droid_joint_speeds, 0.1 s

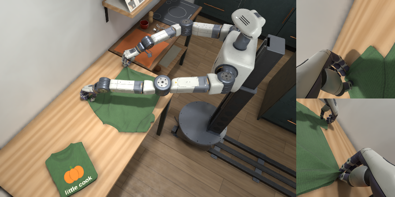R joints 79 6 -86 61 -118 32 -160, 707 139 829, 24 24 -94, 67 66 34, 0, tips 17 41 126, 24 54 126, 6 50 127, -13 47 122, -27 48 109. L joints 83 27 -75 11 89 -44 -51, 800 489 817, 15 35 -93, -93 37 -1, 22, tips 15 -28 124, 21 -69 126, 4 -61 126, -12 -60 122, -28 -64 109. Torso joints 562. Base. Camera 252 1053 1917, 15 -54 -83, -93 -37 7

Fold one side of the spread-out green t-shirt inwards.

[0.00, 0.01, 0.00, 0.00, 0.01, -0.01, -0.01, 1.00, 0.000, 0.000, 0.000, 0.000, 0.000, 0.000, 0.000, 0.000, 0.000, 0.000, 0.000, 0.000, 0.000, 0.000, 0.000, 0.00, 0.02, -0.02, 0.05, -0.02, 0.00, 0.05, 0.88, 0.000, -0.017, 0.000, -0.004, 0.010, 0.000, 0.000, 0.018, 0.000, 0.000, 0.019, 0.000, 0.000, 0.017, 0.000, 0.000, 0.000, 0.000, 0.00]
